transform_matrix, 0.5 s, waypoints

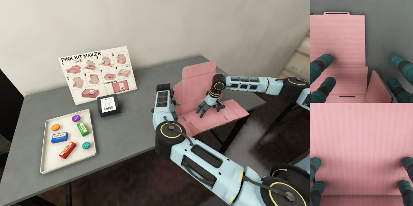R 551 -46 15, 0 0 -100, 1 100 0, 107, tips 19 -61 131, 19 62 131, -19 62 131, -19 -62 131. L 591 202 25, -1 -20 -98, 100 -2 0, 75, tips 19 46 131, 19 -46 131, -19 -45 131, -19 46 131. Base. Camera 105 499 701, 65 -27 -70, -39 -92 0
right matrix: -1.000 0.012 0.001 0.551 0.012 1.000 -0.001 -0.046 -0.001 -0.001 -1.000 0.015; gripper: 0.107; thumb: 0.019 -0.061 0.131; index: 0.019 0.062 0.131; middle: -0.019 0.062 0.131; ring: -0.019 -0.062 0.131
left matrix: 0.022 1.000 -0.008 0.591 0.980 -0.023 -0.197 0.202 -0.197 -0.003 -0.980 0.025; gripper: 0.075; thumb: 0.019 0.046 0.131; index: 0.019 -0.046 0.131; middle: -0.019 -0.045 0.131; ring: -0.019 0.046 0.131
base: 0.000 0.000 0.000

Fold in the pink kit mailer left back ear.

right matrix: -1.000 0.007 -0.002 0.550 0.007 1.000 0.004 -0.046 0.002 0.004 -1.000 0.004; gripper: 0.092; thumb: 0.019 -0.057 0.132; index: 0.019 0.057 0.133; middle: -0.019 0.059 0.132; ring: -0.019 -0.056 0.133
left matrix: 0.020 1.000 0.000 0.525 1.000 -0.020 -0.006 0.143 -0.006 0.000 -1.000 0.025
